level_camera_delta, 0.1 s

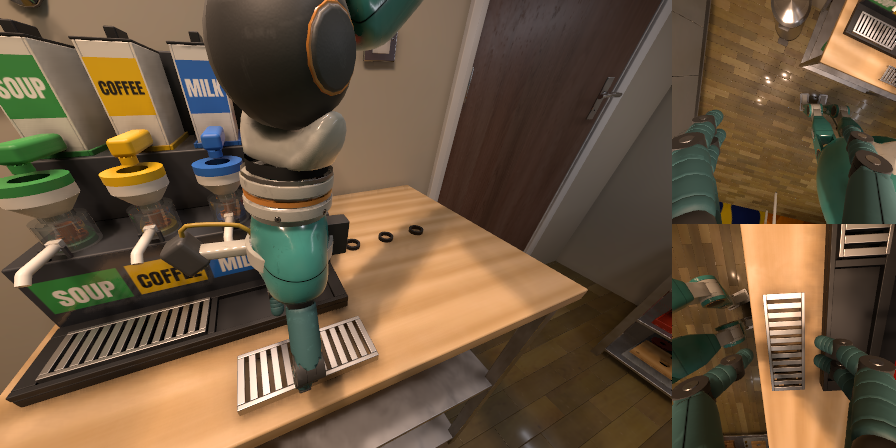R -44 219 140, -7 100 -2, -35 -1 94, 67, tips 0 -43 145, 12 41 146, -12 41 146. L -364 -76 -173, 0 100 0, 79 0 61, 126, tips 0 75 145, 12 -74 147, -12 -74 147. Base. Head -38 31. Camera 286, 0 52 85, 100 0 0

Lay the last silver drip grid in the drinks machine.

R504500500500500500501t500500500i500500500m500500500 L500500500 B500500500
